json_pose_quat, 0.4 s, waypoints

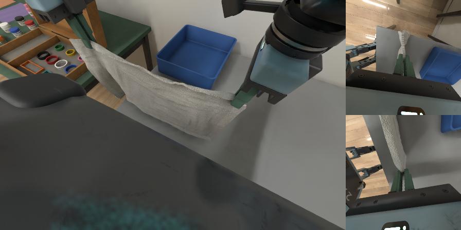R 372 -8 290, 0 9 -100, 100 1 0, 8. L 366 392 294, 4 -5 -100, 100 1 4, 5. Base. Head 29 60. Camera 168 32 505, 44 24 -87, 48 -88 0
{"right": {"position": [0.372, -0.008, 0.290], "rotation": [0.029, -0.704, -0.709, -0.031], "gripper": 0.008}, "left": {"position": [0.366, 0.392, 0.294], "rotation": [0.031, 0.704, 0.710, -0.002], "gripper": 0.005}, "base": [0.000, 0.000, 0.000], "head": [0.498, 1.051]}

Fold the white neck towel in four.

{"right": {"position": [0.372, -0.009, 0.289], "rotation": [0.029, -0.704, -0.709, -0.030]}, "left": {"gripper": 0.002}, "head": [0.495, 1.050]}
